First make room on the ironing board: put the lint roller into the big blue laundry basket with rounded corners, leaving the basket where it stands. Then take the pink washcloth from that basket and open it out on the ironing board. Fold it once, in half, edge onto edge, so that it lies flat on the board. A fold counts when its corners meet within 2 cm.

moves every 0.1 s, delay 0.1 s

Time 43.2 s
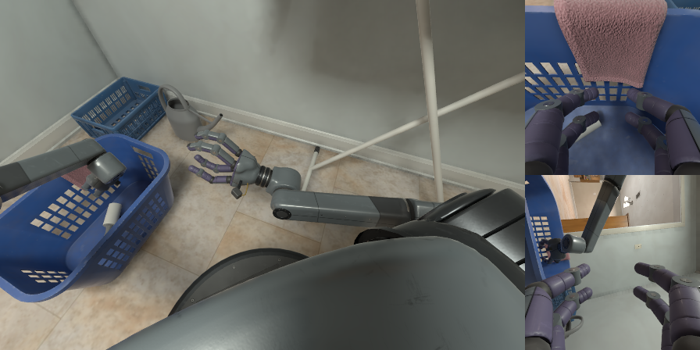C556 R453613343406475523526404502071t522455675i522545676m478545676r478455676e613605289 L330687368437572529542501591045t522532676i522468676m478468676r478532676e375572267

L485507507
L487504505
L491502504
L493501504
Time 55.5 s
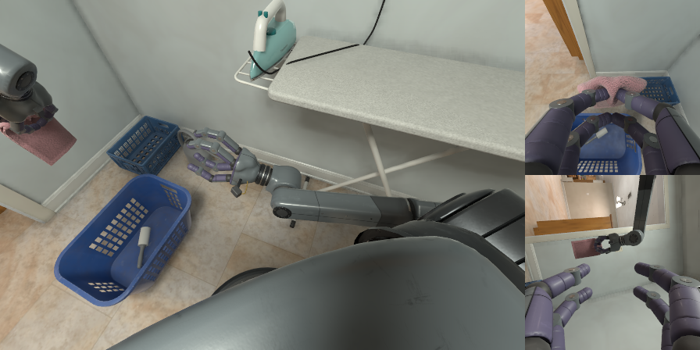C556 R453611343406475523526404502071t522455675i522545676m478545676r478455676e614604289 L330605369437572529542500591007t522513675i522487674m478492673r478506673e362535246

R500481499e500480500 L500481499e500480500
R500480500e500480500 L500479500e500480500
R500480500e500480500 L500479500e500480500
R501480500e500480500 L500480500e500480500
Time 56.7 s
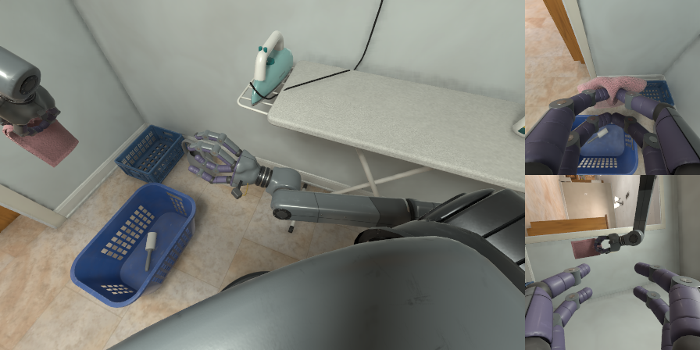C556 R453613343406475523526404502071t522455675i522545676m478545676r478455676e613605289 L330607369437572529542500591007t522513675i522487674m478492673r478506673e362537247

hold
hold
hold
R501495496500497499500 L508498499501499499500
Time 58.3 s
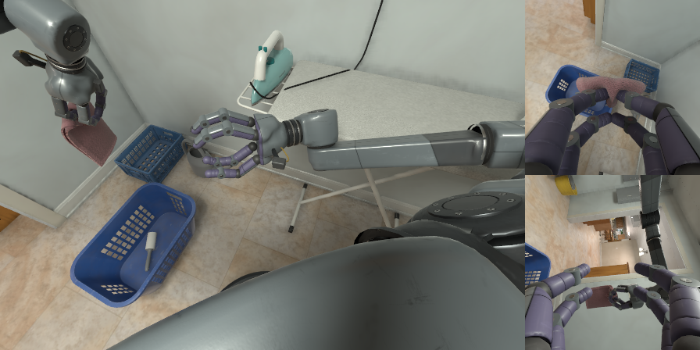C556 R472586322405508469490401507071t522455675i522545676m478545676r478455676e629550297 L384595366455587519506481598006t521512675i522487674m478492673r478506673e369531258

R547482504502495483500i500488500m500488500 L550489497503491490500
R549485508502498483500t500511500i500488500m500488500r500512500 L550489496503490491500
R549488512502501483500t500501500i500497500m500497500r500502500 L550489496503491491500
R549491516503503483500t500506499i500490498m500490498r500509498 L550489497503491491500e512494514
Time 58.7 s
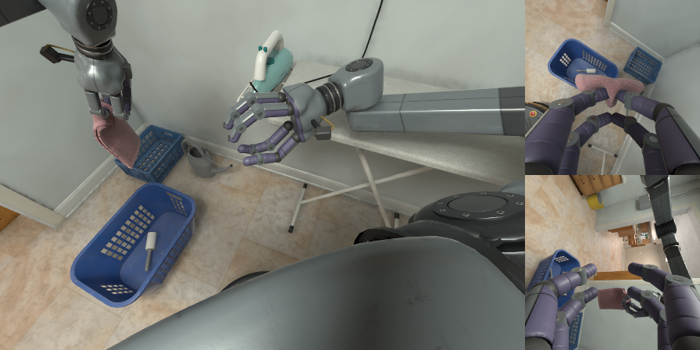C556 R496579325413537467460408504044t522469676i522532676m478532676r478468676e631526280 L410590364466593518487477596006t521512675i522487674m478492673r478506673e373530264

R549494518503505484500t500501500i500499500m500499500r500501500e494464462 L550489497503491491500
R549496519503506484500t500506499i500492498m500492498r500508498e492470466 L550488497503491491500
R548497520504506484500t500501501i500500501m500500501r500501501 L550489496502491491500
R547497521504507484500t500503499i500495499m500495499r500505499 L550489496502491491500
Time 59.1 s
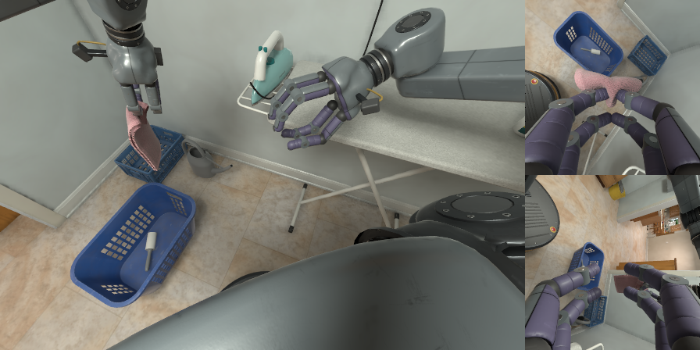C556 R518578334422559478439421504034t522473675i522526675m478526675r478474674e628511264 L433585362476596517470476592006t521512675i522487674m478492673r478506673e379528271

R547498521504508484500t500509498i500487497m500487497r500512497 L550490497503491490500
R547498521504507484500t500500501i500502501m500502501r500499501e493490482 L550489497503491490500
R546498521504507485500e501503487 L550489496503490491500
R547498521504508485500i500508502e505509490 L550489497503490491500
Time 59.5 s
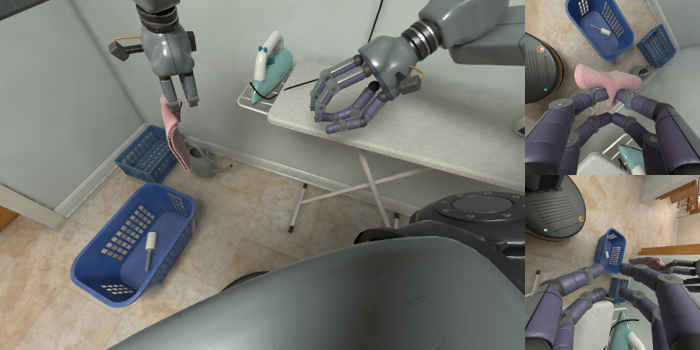C556 R536578343434575489425435507027t522476675i522522675m478522675r478478674e625506255 L454581361486597519455477587006t521512675i522487674m478492673r478506673e387527277

R547499521504508484500t500498500e503505493 L550489497503491491500
R546499521503508484500m500501500e501502497 L550490496503491491500
R545498521504508484500e500502499 L549490496503491490500
R545499521504508484500e503506501 L549489496503491490500
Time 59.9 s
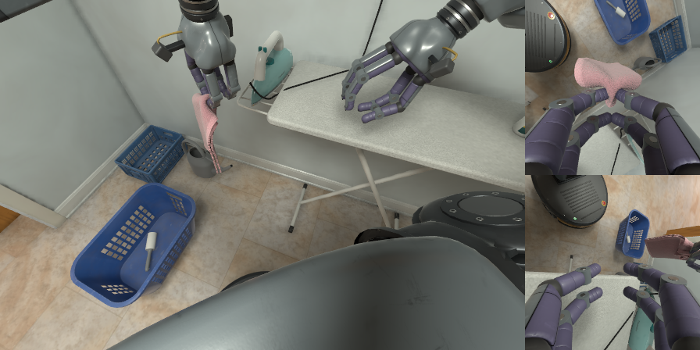C556 R561578353455589502412455515036t522472676i522527676m478528676r478473676e626508252 L479576359498597522438481576006t521512675i522487674m478492673r478506673e395526283

R546499521504508484500e500500503 L550489496503491491500
R546499522504508484500e499497504 L551489496504491491500
R546499521504508483500e499499506 L550490496504491491500
R545499521504508483500e496493506 L549490496503491491500
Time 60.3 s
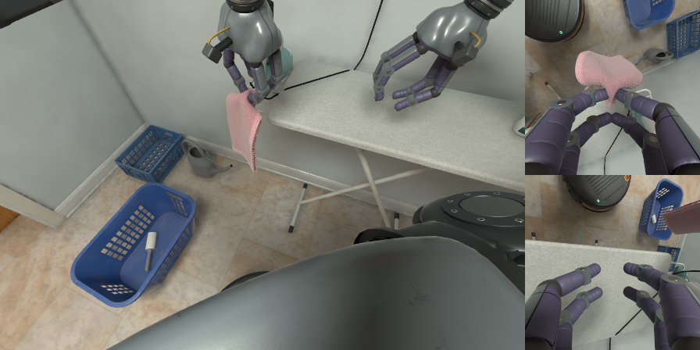C556 R579578362475596511407474524036t522472676i522527676m478528676r478473676e626509253 L500571358506596527427486567006t521512675i522487674m478492673r478506673e406524289

R545499521504508484500e493487507 L550489496503491490500
R541499519504507486500e495491507 L550490497504491490500
R534500516503506487500e501501508 L550493500504492490500
R525501512503504490500e502503507 L548499508506494490500
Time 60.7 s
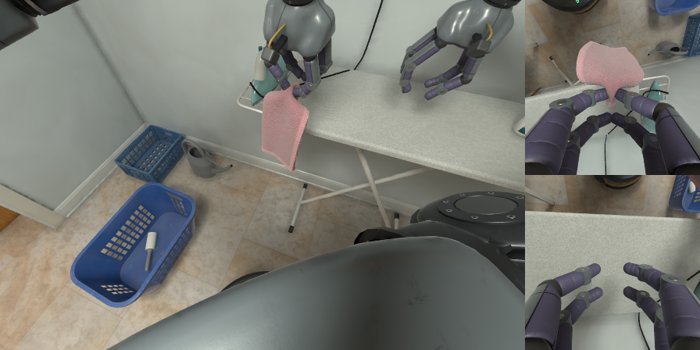C556 R600577371499599517406493534036t522472676i522527676m478528676r478473676e625506257 L523567357515593533417494556006t521512675i522487674m478492673r478506673e418522293

R516500509502503494500e500499504 L544505516508496490500i500513495
R507500504 L534512523510499490500
L525517529511501491500
R499500500500500499500 L518520532511502492500
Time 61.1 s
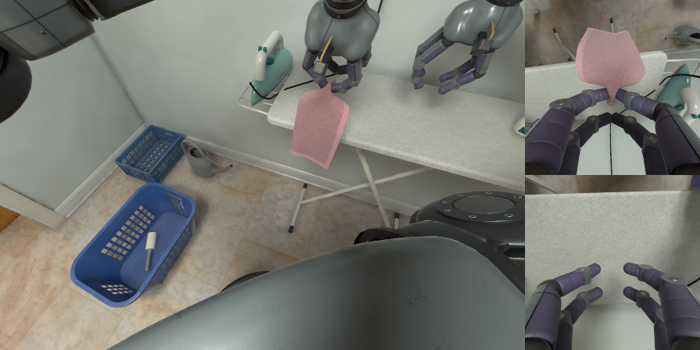C556 R606577374507598519407499537036t522472676i522527676m478528676r478473676e624506258 L541570365526585545414500551006t521512675i522487674m478492673r478506673e426526296

R499500500 L515521533511504492500
L515522534511504493500
L514521536511504493500
L514517536511504493500
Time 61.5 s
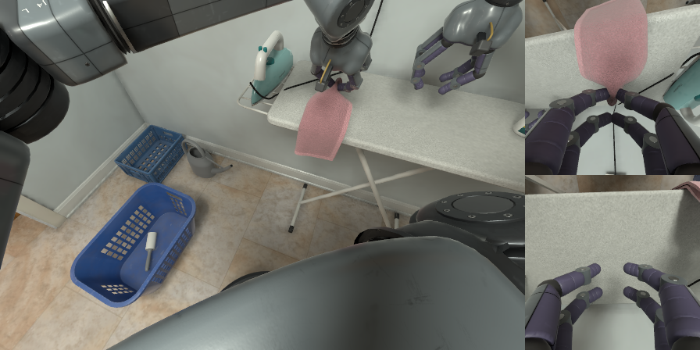C556 R606577374508598519407500537036t522472676i522527676m478528676r478473676e625506258 L550579380538574556417501555006t521512675i522487674m478492673r478506673e429535299

L514514535511504493500
L514511534511503493500
L513509534510503493500
L513507534510503494500
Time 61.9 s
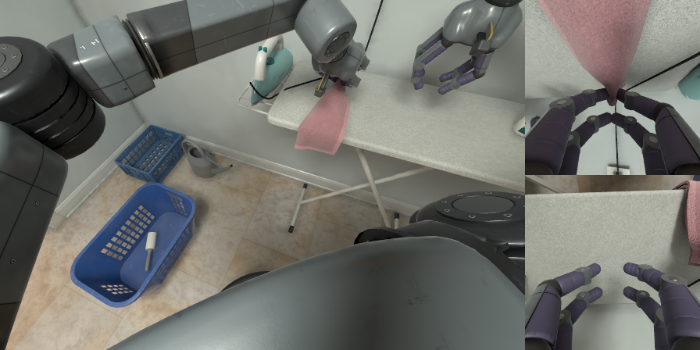C556 R606577374508598519407500537036t522472676i522527676m478528676r478473676e624506258 L557584396548561563420501560006t522512675i522487675m478492673r478506673e435544301

L512505532509503494500
L511503529507502495500
L509502526506500496500
L508501521505500497500
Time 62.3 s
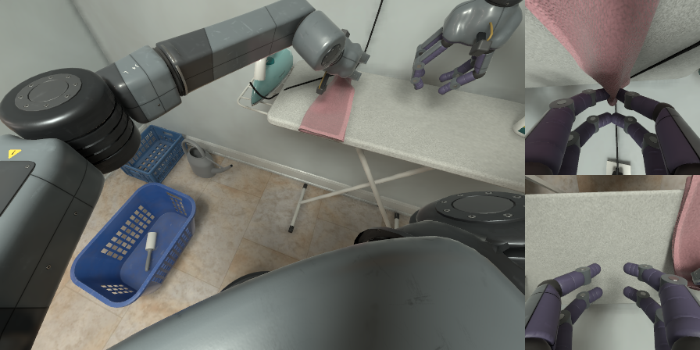C556 R606577374508598519407500537036t522472676i522527676m478528676r478473676e624506258 L564586411555548568422501563006t522512675i522487675m478492673r478506673e443551301

L505501516
L501501509502500499500
hold
hold
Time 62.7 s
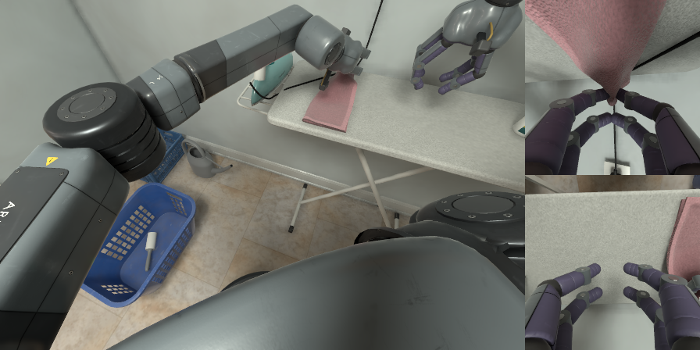C556 R606578374508598519407500537036t522472676i522527676m478528676r478473676e624506258 L566586415556545569422500563006t522512675i522487675m478492673r478506673e447554301

hold
hold
hold
Lt500498498i500505497m500500499r500501499
Lt500512500i500490500m500485502r500516502
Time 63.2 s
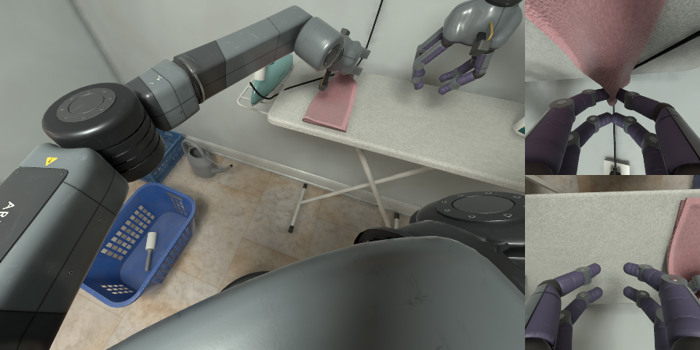C556 R606577374508598519407500537036t522472676i522527676m478528676r478473676e624506258 L566586415556545569422500563006t522513675i522487675m478491673r478507673e447554301

Lt500521501i500480502m500475503r500526503
L500500500t500521501i500478502m500477503r500525503
Lt500512500i500486501m500486501r500515501
Lt500503500
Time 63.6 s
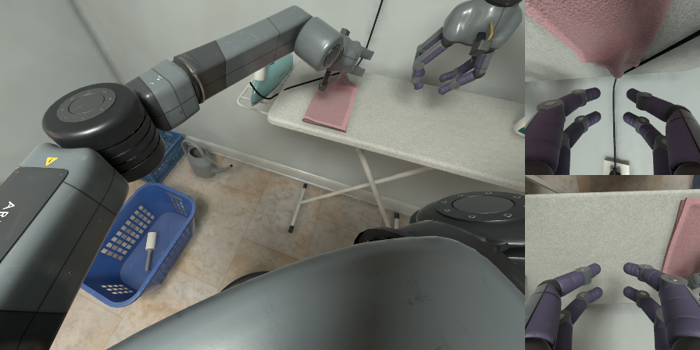C556 R606577374508598519407500537036t522472676i522527676m478528676r478473676e624506258 L566586415556545569422500563049t522535676i522466676m478468676r478533676e447554301

Li500499500
L499499499
L497494497
L494487493
L491480489
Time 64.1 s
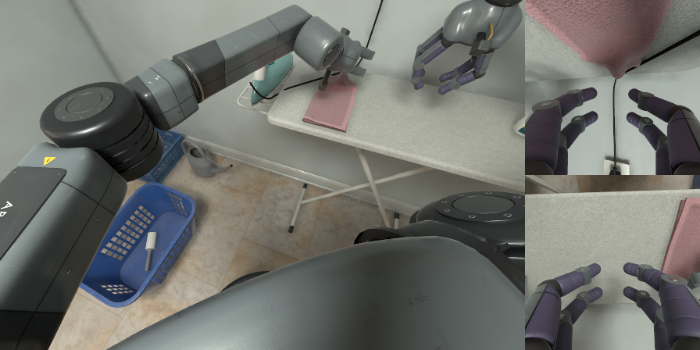C556 R606578374508598519407500537036t522472676i522527676m478528676r478473676e624506258 L564583414556545569422500563050t522534676i522465676m478466676r478534676e444552301

L489474485e479479499
L486474481499499501500e477477498
L484478477t500496500i500504500m500504500r500496500e474481497
L482484473498499502500t500488500i500512500m500512500r500488500e472481495
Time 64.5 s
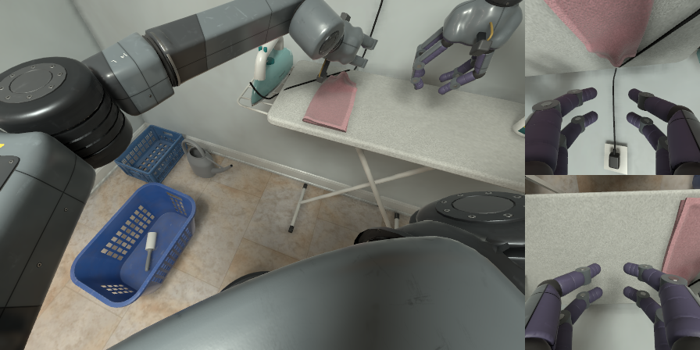C556 R606577374508598519407500537036t522472676i522527676m478528676r478473676e624506258 L559573407555546570421500562050t522534676i522465676m478466676r478534676e433543301

L479489469496499502500t500497499i500505499m500505499r500495499
L477493463495499503500t500498500i500502500m500502500r500498500
L475496460495498504500t500499500i500501500m500501500r500499500
L475498458495498504500t500493499i500508498m500508498r500492498
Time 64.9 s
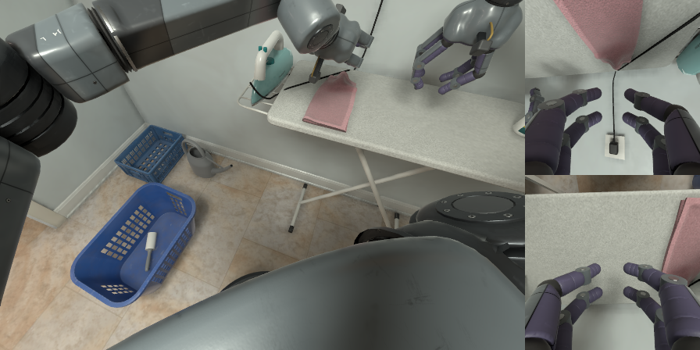C556 R606577374508598519407500537036t522472676i522527676m478528676r478473676e625506258 L550569392552551569420500560037t522528676i522472676m478472676r478528676e419535297

L475498458494498503500t500498500i500503500m500503500r500497500
L475498458494498504500t500499500i500503500m500503500r500498500e472486486
L475498459494498504500t500495499i500507499m500507499r500493499e474484485
L475499458494498504500t500499500i500501500m500501500r500499500e474487484
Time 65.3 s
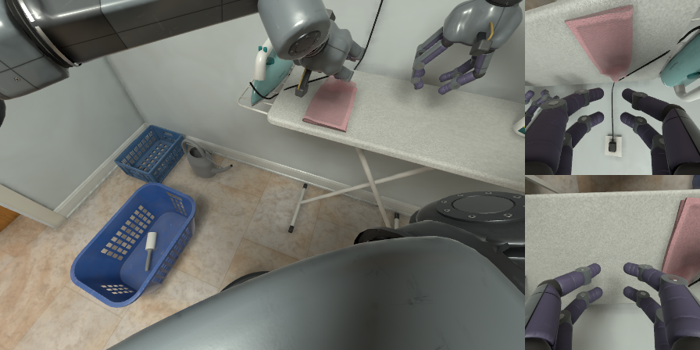C556 R606578374508598519407500537036t522472676i522527676m478528676r478473676e625506258 L537568371546559566418501557026t522523675i522478675m478478675r478522675e406529291

L475499458495498504500t500496499i500506498m500506498r500494498e476489484
L475498459494498504500t500501501i500497501m500497501r500503501e476490483
L475498460494498504500t500501501
L478499464495498504500
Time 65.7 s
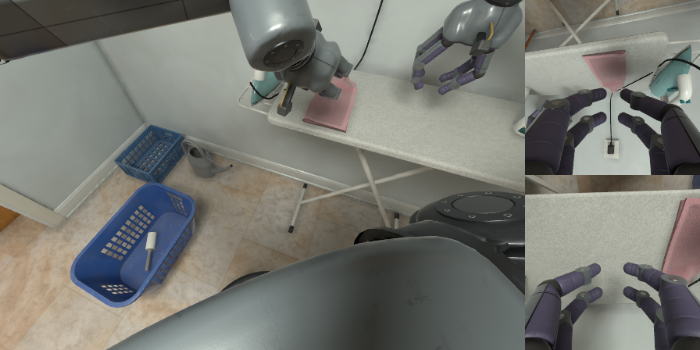C556 R606577374508598519407500537036t522472676i522527676m478528676r478473676e625506258 L526568355542565563416501554022t522521675i522480675m478480675r478520675e396524283

L482499470496499503500
L487499478496499502500
L491499485
L496500493
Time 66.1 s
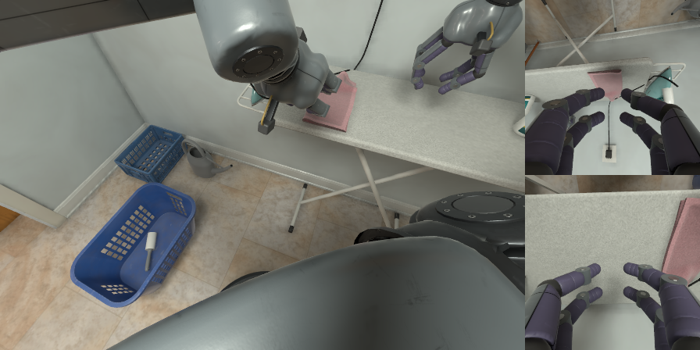C556 R606577374508598519407500537036t522472676i522527676m478528676r478473676e625506258 L519567343538570561415500553026t522522676i522478676m478478676r478522676e390523278

L499500498499500501500
hold
hold
R494502502
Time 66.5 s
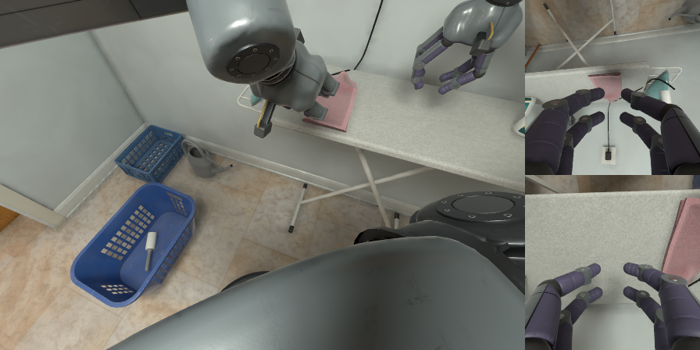C556 R606577374508598519407500537036t522472676i522527676m478528676r478473676e624506258 L518567342537571560415500552026t522522676i522478676m478478676r478522676e390523278

R486505504499500501500
R477509507497500501500
R469513510496500501500
R462516512495500502500
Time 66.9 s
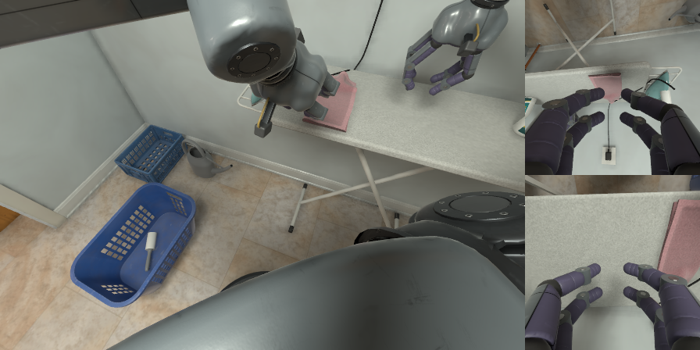C556 R598580376507598516407500537036t522472676i522527676m478528676r478473676e624506266 L518567342537571560415500552026t522522676i522478676m478478676r478522676e390523278

R458517513495500502500
R457517513495500502500
R457517513495500503500
R459517513496499503500e500523539
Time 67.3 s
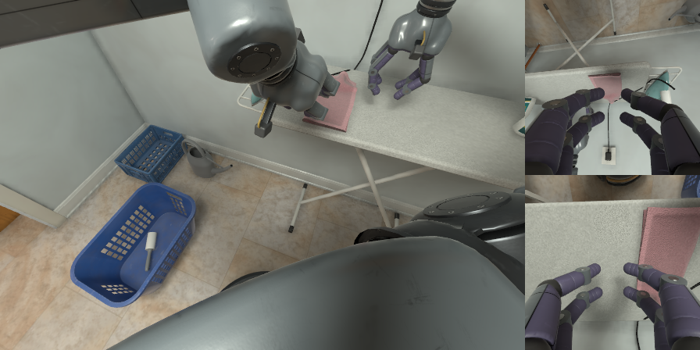C556 R580588382504600507407501537036t522472676i522527676m478528676r478473676e623510284 L518567342537571560415500552026t522522676i522478676m478478676r478522676e390523278

R462516512496499502500e503537539
R468515510497500502500e500531532
R475516508498501502500
R483513505499500501500
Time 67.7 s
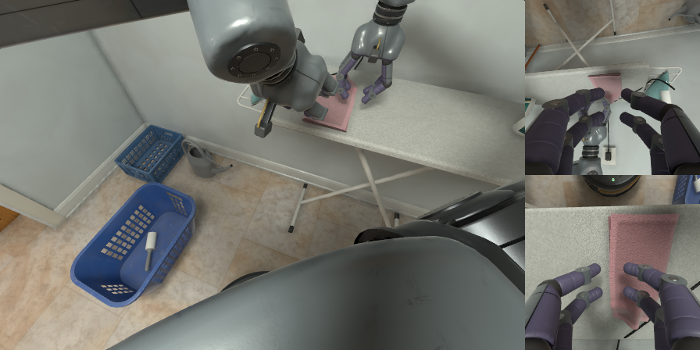C556 R564596386501600501407501537036t522472676i522527676m478528676r478473676e622521299 L518567342537571560415500552026t522522676i522478676m478478676r478522676e390523278

R491512502
R496511501500500501500
R499511500
R500507500
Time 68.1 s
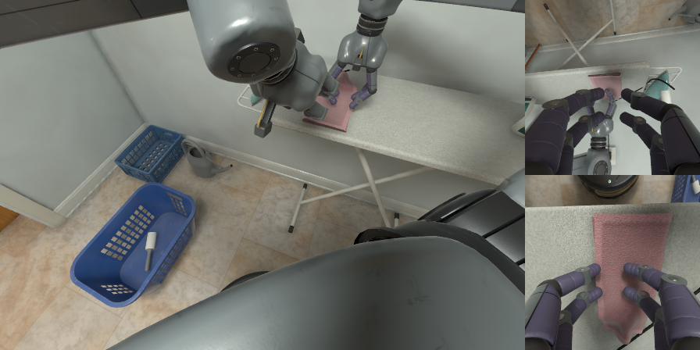C556 R560601387500600500407501537036t522472676i522527676m478528676r478473676e621521302 L518567342537571560415500552026t522522676i522478676m478478676r478522676e390523278

hold
hold
hold
R500500500
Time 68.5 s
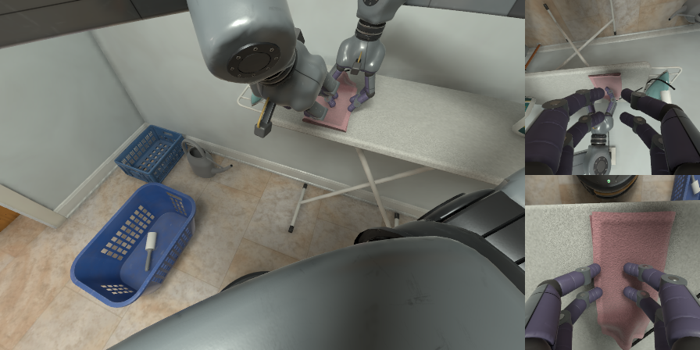C556 R560602387500600500407500537036t522472676i522527676m478528676r478473676e621522302 L518567342537571560415500552026t522522676i522478676m478478676r478522676e390523278

R500501500
R501503500
R501503499
R501502499
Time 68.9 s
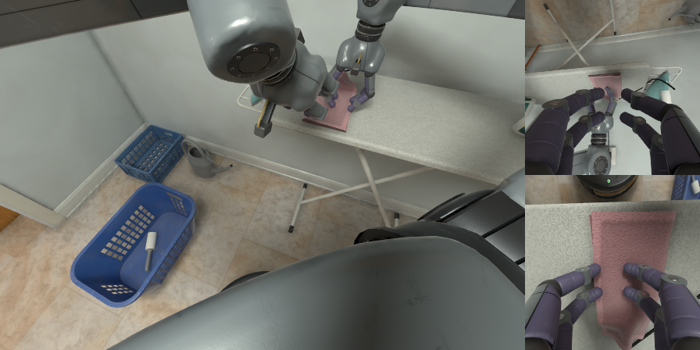C556 R561603387500600500407500537036t522472676i522527676m478528676r478473676e621522302 L518567342537571560415500553026t522522676i522478676m478478676r478522676e390523278

hold
R500501500
R500502500
R500502500
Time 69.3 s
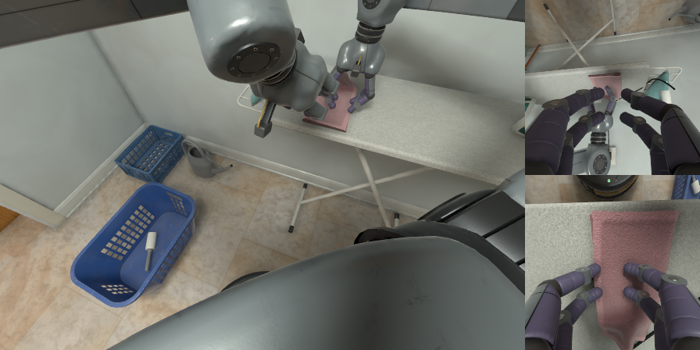C556 R561604387500600500407500537036t522472676i522527676m478528676r478473676e621522302 L518567342537571560415500553026t522522676i522478676m478478676r478522676e390523278

R500502500r500499500
R500502500
R500503500
hold
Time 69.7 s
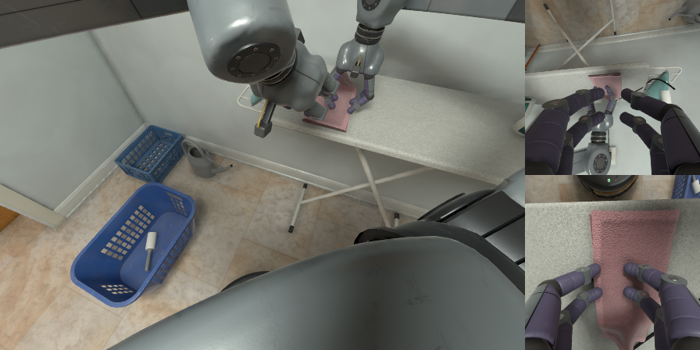C556 R561605387500600500407500537036t522472676i522527676m478527676r478473676e621522302 L518567342537571560415500553026t522522676i522478676m478478676r478522676e390523278

hold
Ri500501501r500499501
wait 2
R500499500
R500498500
hold
Ri500501500 L500500500
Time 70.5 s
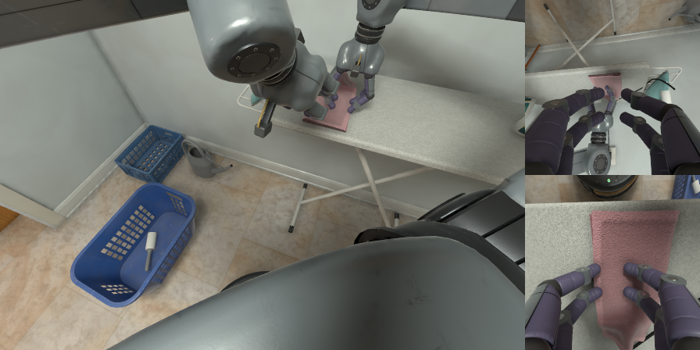C556 R561604387500600500407500537036t522472676i522527676m478527676r478473676e621522302 L518567342537571560415500552026t522522676i522478676m478478676r478522676e390523278

hold
Rr500499500
Rt500504500i500496500m500496500r500504500
Ri500495500r500505500
Rt500505500i500495500m500495500r500505500
Rt500502500i500497499r500504499
Rt500505499i500492498m500492498r500508498
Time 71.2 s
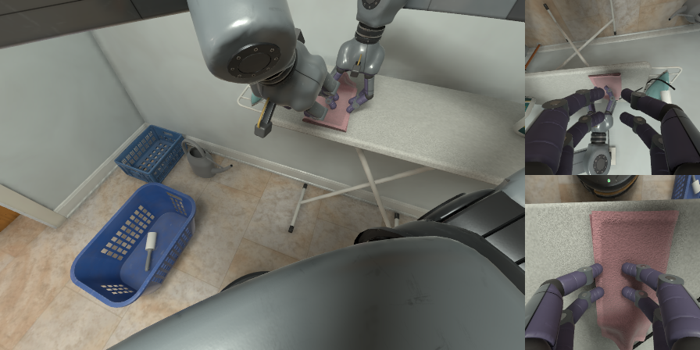C556 R561604387500600500407500537027t522477676i522523676m478524676r478477676e621522302 L518567342537571560415500553026t522522676i522478676m478478676r478522676e390523278

Rt500508497i500487496m500488496r500513496
Rt500508497i500488496m500488496r500512496
Rt500506498i500491497r500509497
Rt500504500i500495499m500495499
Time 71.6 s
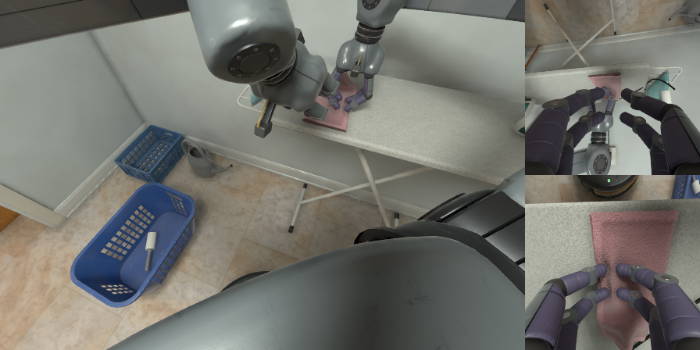C556 R561604387500600500407500537006t522486673i522511672m478512672r478489672e621522302 L518567342537571560415500553026t522522676i522478676m478478676r478522676e390523278

Rt500503500r500504499
Rt500503500i500497500m500496499r500505499
Rt500503499i500496499m500495499
Rt500504499i500495499r500506499
Rm500494498
Rr500507498
R501499499t500505499i500494498m500493498
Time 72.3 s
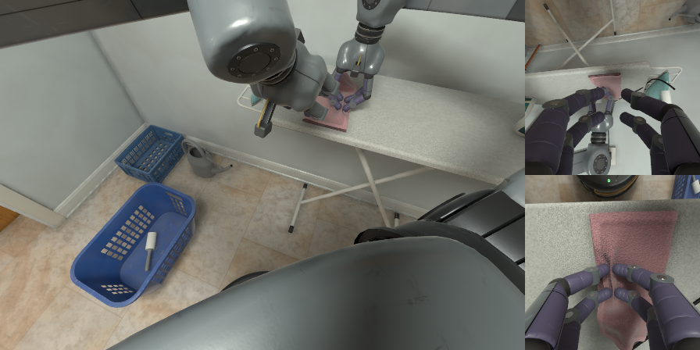C556 R561604387500600500407500537003t522487674i522509673m478512673r478490674e621522302 L518567342537571560415500553026t522522676i522478676m478478676r478522676e390523278

R503494498
R506490497m500492498
R510488496t500505498r500508497
R513489495i500493497m500492497
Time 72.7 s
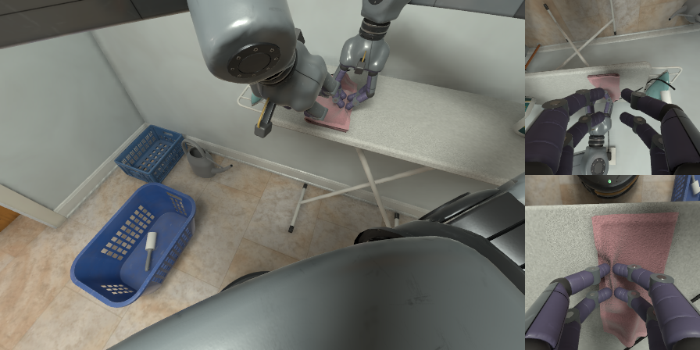C556 R563600386500600500407500537002t522488674i522510674m478511674r478490674e623522299 L518567342537571560415500553026t522522676i522478676m478478676r478522676e390523278

R519492493m500492497
R524496490t500506498
R528498489
R530499488r500509497
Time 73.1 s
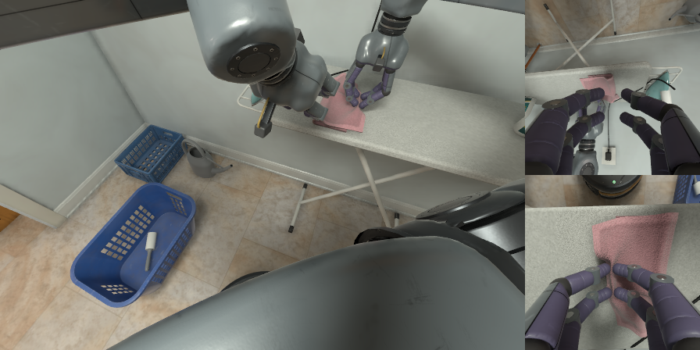C556 R573598382500600500407500537002t522488675i522510674m478511674r478490674e626521290 L518568342537571560415500553026t522522676i522478676m478478676r478522676e390523278

R530499488i500492498
R530500488m500491497
R531501488
R531501488i500492497
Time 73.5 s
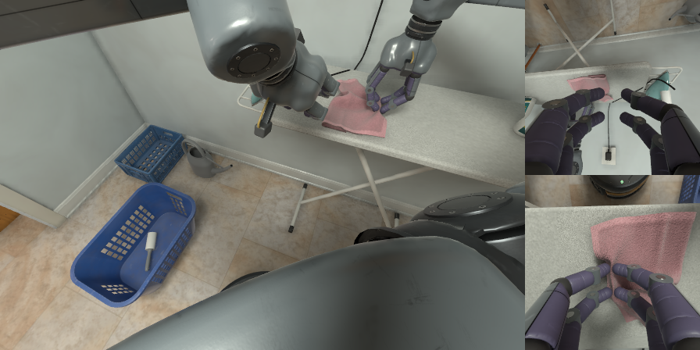C556 R589598376500600500407500537002t522488675i522509674m478511674r478490675e627516280 L518568342537571560415500553026t522522676i522478676m478478676r478522676e390523278

R531501488t500507497r500510496
R531502488
R530503489
R530503488
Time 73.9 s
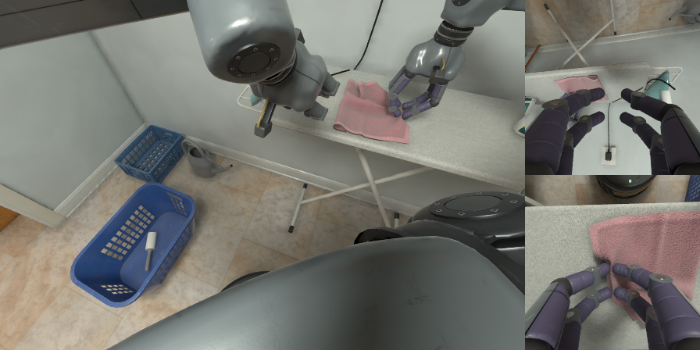C556 R601599372500600500407500537002t522488675i522509674m478511675r478490675e627512271 L518567342537571560415500553026t522522676i522478676m478478676r478522676e390523278

R530502488
R530502488
R530503489
R528503489
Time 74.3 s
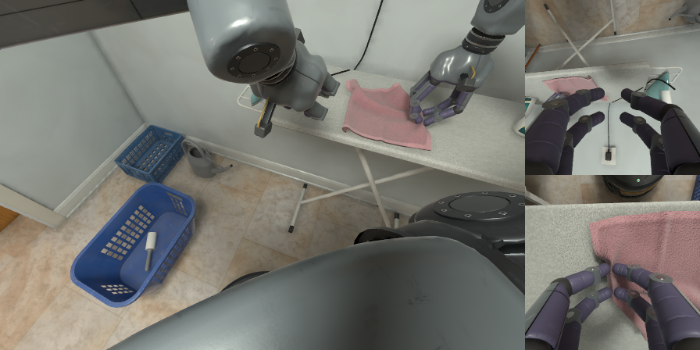C556 R615601367500600500407500537002t522488675i522509674m478511675r478490675e627510264 L518567342537571560415500553026t522522676i522478676m478478676r478522676e390523278

R522502491
R515501494
R507500497
hold
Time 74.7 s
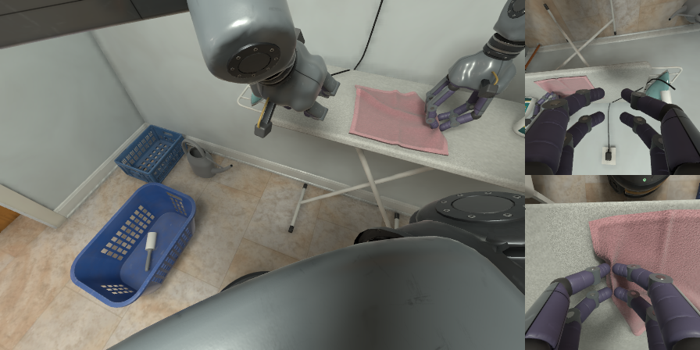C556 R622601364500600500407500537002t522488675i522509674m478511675r478490675e627510260 L518567342537571560415500553026t522522676i522478676m478478676r478522676e390523278

hold
R500500500
R500499500
R499495501
R498492501
R497491500
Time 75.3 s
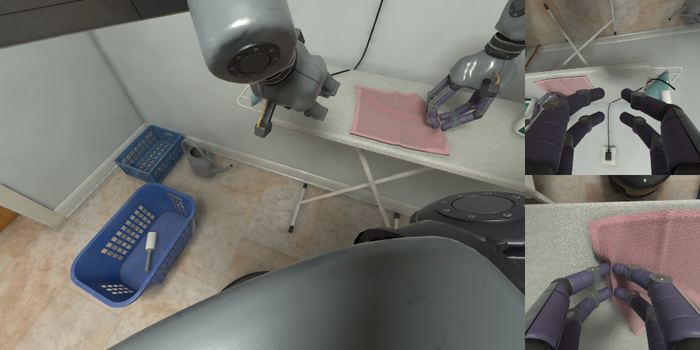C556 R622600364500600500407500537002t522488675i522509674m478511675r478490675e627509260 L518567342537571560415500553026t522522676i522478676m478478676r478522676e390523278

R497491500
Rt500504498i500495498m500494498r500506498e502503499
Rt500499500i500502500m500501500r500499500
Rt500495501i500507502m500505501r500494501
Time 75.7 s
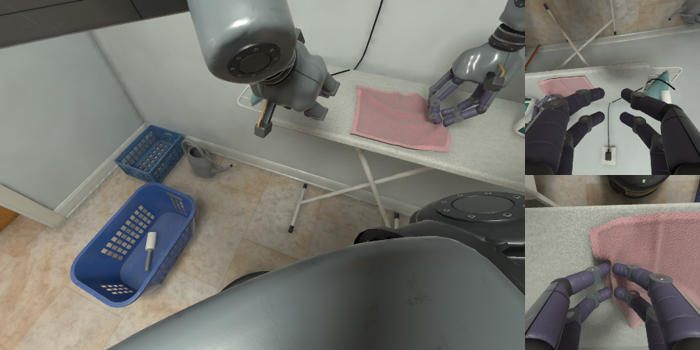C556 R621597364500600500407500537002t522488675i522509674m478511675r478490675e627510260 L518568342537571560415500553026t522522676i522478676m478478676r478522676e390523278

Rt500495501i500508502m500506501r500493501
Rm500505501
Rt500496500i500505500m500505500r500495500
Rt500492500i500508500m500508500r500492500
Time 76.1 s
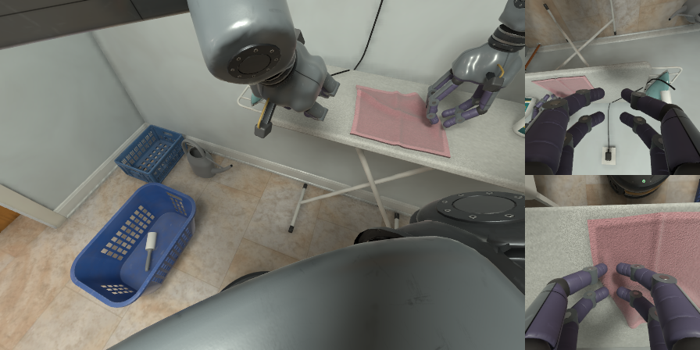C556 R621597364500600500407500537016t522482676i522517676m478518676r478482676e627510260 L518568342537571560415500553026t522522676i522478676m478478676r478522676e390523278

hold
Rt500496500
hold
R500499500
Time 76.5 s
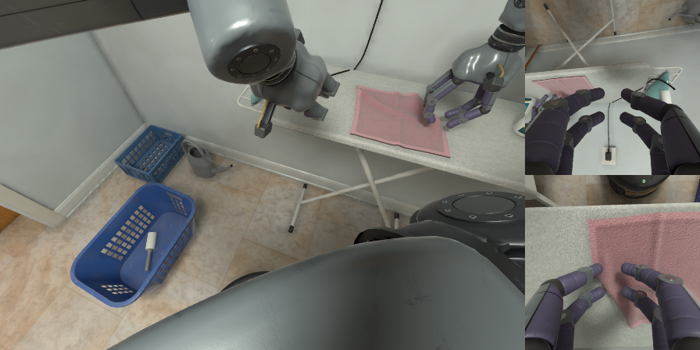C556 R621598364500600500407500537029t522476676i522524676m478524676r478476676e627510260 L518568342537571560415500553026t522522676i522478676m478478676r478522676e390523278

R499499501
R493497503
R485495505t500496500i500505500m500504500r500496500
R478494509t500494500i500506500m500506500r500494500
